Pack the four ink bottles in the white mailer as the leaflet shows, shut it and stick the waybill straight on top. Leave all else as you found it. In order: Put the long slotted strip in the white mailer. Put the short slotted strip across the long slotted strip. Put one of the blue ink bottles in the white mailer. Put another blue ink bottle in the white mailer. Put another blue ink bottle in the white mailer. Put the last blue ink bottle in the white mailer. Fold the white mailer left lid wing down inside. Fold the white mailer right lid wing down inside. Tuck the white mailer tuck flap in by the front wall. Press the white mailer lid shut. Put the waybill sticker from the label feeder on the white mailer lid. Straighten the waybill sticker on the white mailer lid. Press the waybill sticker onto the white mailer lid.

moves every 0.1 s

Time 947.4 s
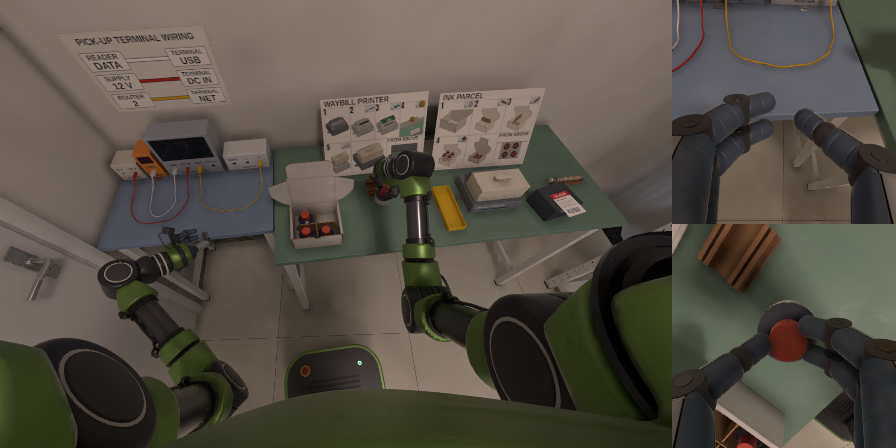C559 R537673387511597524578506438020t500482644i512519646m488519646e550652282 L392677344500556583600500500014t500516645i512485647m488485646e438657241

R445493466501498500500
R443494469501497500500
R441495473501497500500
R440497479501497500500
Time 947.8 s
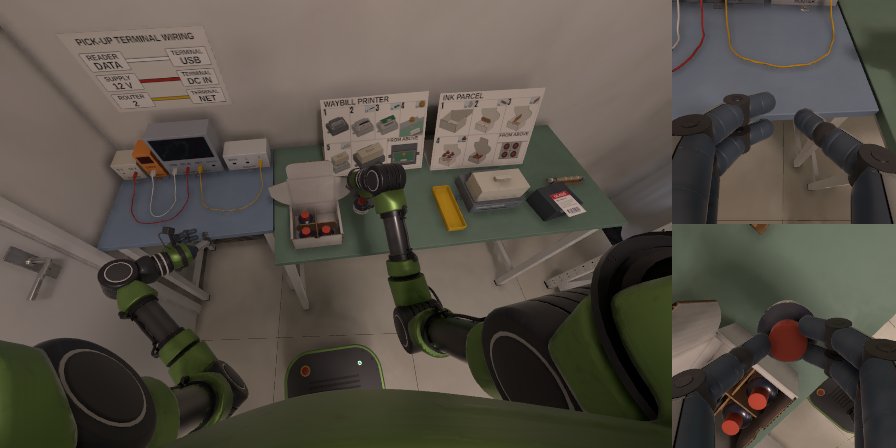C559 R517671376511596525580507441020t500482644i512519646m488519646e546654275 L392677344500556583600500500014t500516645i512485647m488485646e438657241

R439499490501497500500
R441500501502497499500
R448502510502496499500
R458503515t500517493i500483494m500482494
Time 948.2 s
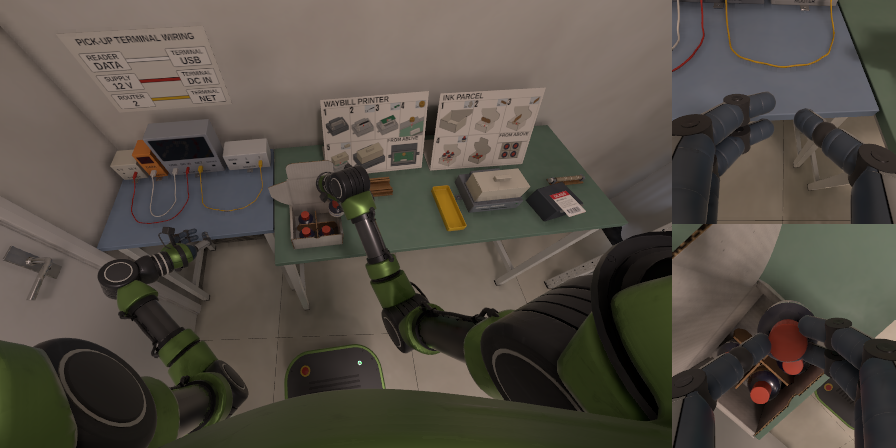C559 R496672375511595528583506444020t500482644i512519646m488519646e540652278 L392677344500556583600500500014t500516645i512485647m488485646e438657241

R470503515501497500500
R480502513
R490501507
hold
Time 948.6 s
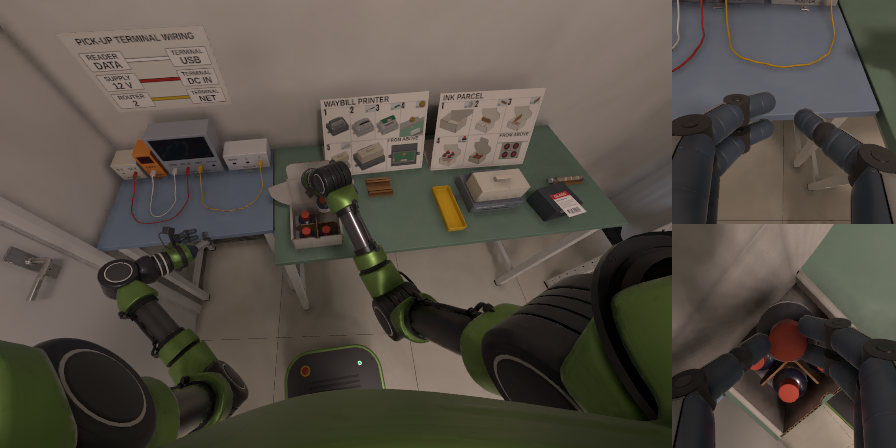C559 R487673380511595528584506446020t500482644i512519646m488519646e536650283 L392677344500556583600500500014t500516645i512485647m488485646e439657241

R500499499
hold
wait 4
R502500499
hold
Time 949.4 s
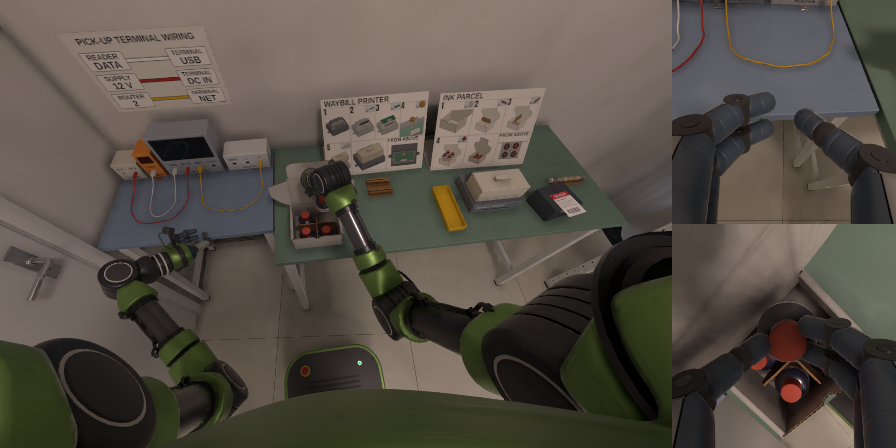C559 R487673380511595529584507446020t500482644i512519646m488519646e535650283 L392677344500556583600500500014t500516645i512485647m488485646e438657241

hold
hold
R501503499500501497500
R501508499499502495500
R501516498499503495500
